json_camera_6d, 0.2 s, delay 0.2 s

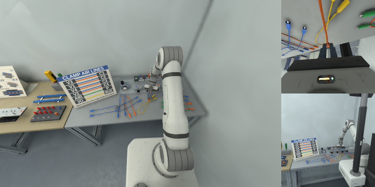R 77 42 844, -16 95 27, 96 22 -18, 11. Base. Camera 755, 0 -65 -76
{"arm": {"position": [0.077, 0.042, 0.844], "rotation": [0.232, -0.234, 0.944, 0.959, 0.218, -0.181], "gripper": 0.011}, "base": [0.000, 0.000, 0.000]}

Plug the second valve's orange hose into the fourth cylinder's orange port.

{"arm": {"position": [0.105, -0.027, 0.808], "rotation": [0.246, -0.513, 0.823, 0.966, 0.195, -0.167], "gripper": 0.000}, "base": [0.000, 0.000, 0.000]}
